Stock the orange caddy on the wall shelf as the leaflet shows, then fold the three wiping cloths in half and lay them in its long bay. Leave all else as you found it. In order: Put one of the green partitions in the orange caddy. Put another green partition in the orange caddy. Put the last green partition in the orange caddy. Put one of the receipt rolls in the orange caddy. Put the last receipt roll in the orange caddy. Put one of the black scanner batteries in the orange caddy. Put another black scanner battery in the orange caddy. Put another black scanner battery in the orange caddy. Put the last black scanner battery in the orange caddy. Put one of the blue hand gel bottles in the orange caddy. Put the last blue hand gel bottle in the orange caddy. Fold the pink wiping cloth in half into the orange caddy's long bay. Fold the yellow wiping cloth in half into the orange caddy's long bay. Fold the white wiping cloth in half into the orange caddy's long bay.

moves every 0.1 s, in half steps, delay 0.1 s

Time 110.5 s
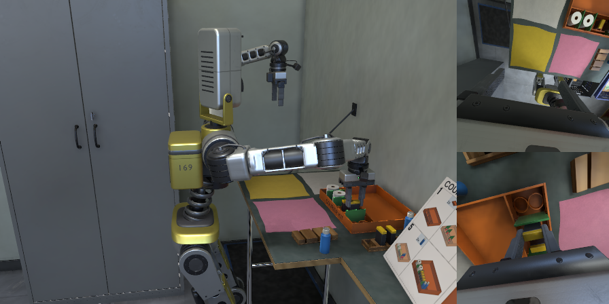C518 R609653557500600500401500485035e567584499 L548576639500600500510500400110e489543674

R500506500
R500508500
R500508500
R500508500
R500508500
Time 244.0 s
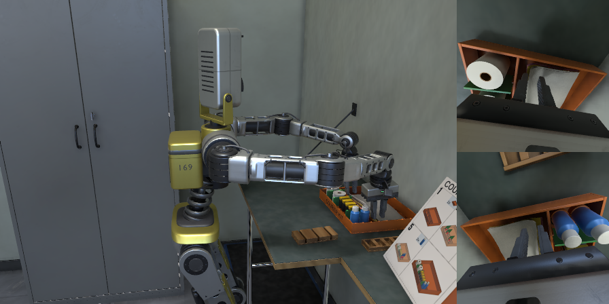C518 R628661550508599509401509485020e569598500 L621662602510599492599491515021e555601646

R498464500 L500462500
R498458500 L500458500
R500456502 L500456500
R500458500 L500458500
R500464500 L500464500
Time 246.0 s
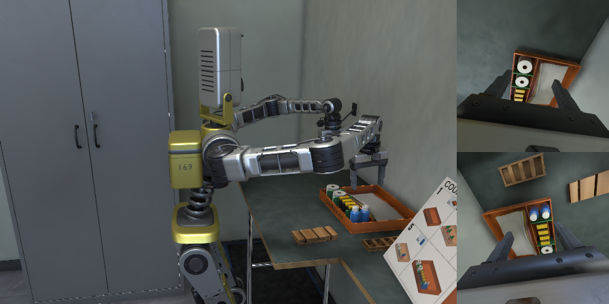C518 R612629543508599509401510486082e561581482 L602629610511599492598490515083e545584665

R435482470500500500507 L427482526500500502507
R433482469 L429482524
R433482469500500502507 L429482524500500500507
R435484470 L429484526
R437484470500500502504 L431484525498500502504
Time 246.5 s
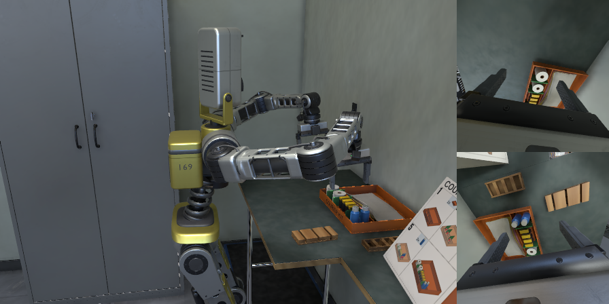C518 R594624535508599510401510486103e552580468 L582624617511599492598490515104e534583678

R444484473 L438486520
R453488478e470492474 L448488517
R466490484 L461490513
R476494489 L475494509
R489498493 L488498504
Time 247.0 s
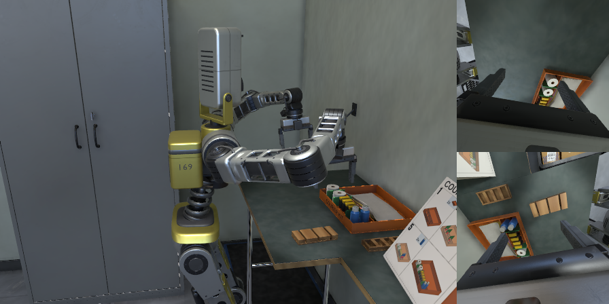C518 R580620528508599510401509486107e544579459 L567621622510599492598491515108e523583686

R498500498 L496500501
hold
hold
hold
hold
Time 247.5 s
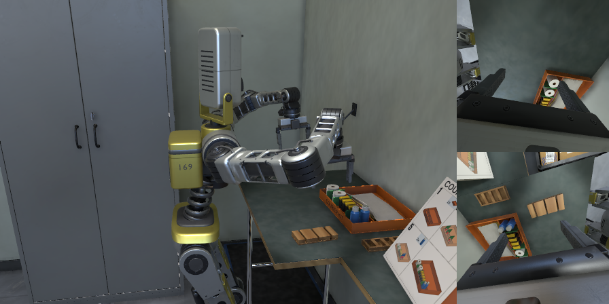C518 R579620527508599510401509486107e543579458 L565620623510599492599491515108e522583686

hold
hold
hold
hold
hold
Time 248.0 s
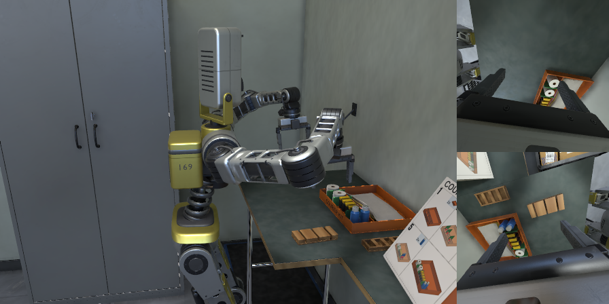C518 R579620527508599510401509486107e543579458 L565620623510599492599491515108e522583686

done
